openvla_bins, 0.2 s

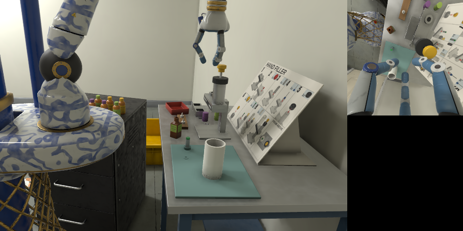R 123 -181 889, -5 93 37, 99 9 -9, 34, tips 0 -24 147, 22 13 147, -21 12 147. Base. Camera 1234, 5 -94 -35

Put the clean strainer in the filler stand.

107 160 118 126 128 128 46 128 128 128 129 129 128 128 128 128 128 128 128
